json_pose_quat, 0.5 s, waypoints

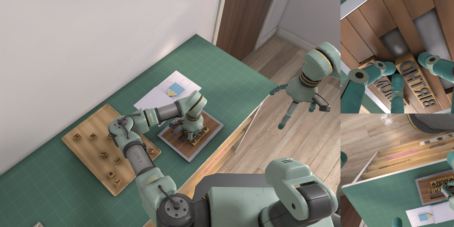R 423 -181 306, 0 0 -100, 0 100 0, 142, tips 0 -82 147, 71 41 147, -71 41 147. L 466 139 32, -1 -2 -100, 66 75 -2, 28, tips 0 41 147, 10 -6 147, -11 -6 147. Base. Camera -81 235 1046, 54 0 -84, 1 -100 1
{"right": {"position": [0.423, -0.181, 0.306], "rotation": [0.002, -0.001, -1.000, -0.001], "gripper": 0.142, "thumb": [0.000, -0.082, 0.147], "index": [0.071, 0.041, 0.147], "middle": [-0.071, 0.041, 0.147]}, "left": {"position": [0.466, 0.139, 0.032], "rotation": [0.001, -0.354, -0.935, 0.013], "gripper": 0.028, "thumb": [0.000, 0.041, 0.147], "index": [0.010, -0.006, 0.147], "middle": [-0.011, -0.006, 0.147]}, "base": [0.000, 0.000, 0.000]}

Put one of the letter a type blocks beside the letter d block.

{"left": {"position": [0.467, 0.139, 0.046], "gripper": 0.026, "thumb": [0.000, 0.040, 0.146], "index": [0.009, -0.005, 0.147], "middle": [-0.010, -0.006, 0.147]}}
